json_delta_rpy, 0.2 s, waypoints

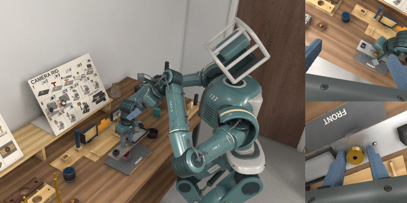R 494 28 115, 2 2 -100, 67 75 3, 36. L 446 193 426, 62 -16 -77, -25 -97 1, 110. Base. Camera 385 1238 1120, 0 -85 -53, -100 -3 5

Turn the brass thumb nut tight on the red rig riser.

{"right": {"position": {"x": 0.1, "y": 0.3, "z": 0.0}, "rotation": {"roll": -0.7, "pitch": -0.1, "yaw": 27.0}}, "left": {"position": {"x": 0.0, "y": 0.1, "z": 0.0}}, "base": {"forward": -0.1, "left": 0.3, "turn_left": 0.0}}
